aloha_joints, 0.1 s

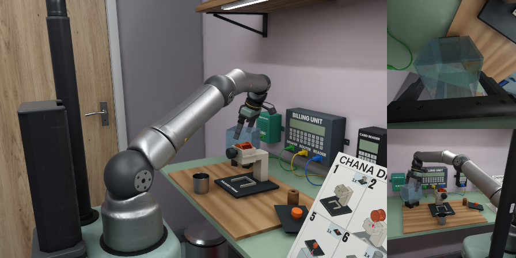R joints -22 60 22 40 1 81 91, 617 411 156, -18 29 -94, -85 -53 0, 110. Torso joints 533. Camera -105 -712 505, 39 89 -24, 91 -41 -3
[-0.384, 1.056, 0.385, 0.695, 0.013, 1.415, 1.590, 1.00, 0.533]

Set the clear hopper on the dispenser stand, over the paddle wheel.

[-0.383, 1.056, 0.383, 0.719, 0.014, 1.390, 1.587, 1.00, 0.533]
